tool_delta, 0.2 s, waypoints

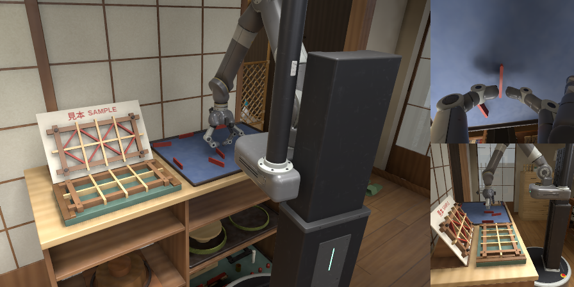R 40 578 1273, 3 100 2, 91 -4 42, 12, tips 0 -19 158, 30 125 157, 0 16 160, -30 124 157. Base. Camera 1432, 1 41 91, 100 -3 0

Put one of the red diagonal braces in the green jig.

R499499512500500500501t500500500i500500500m500500500r500500500 B500500500
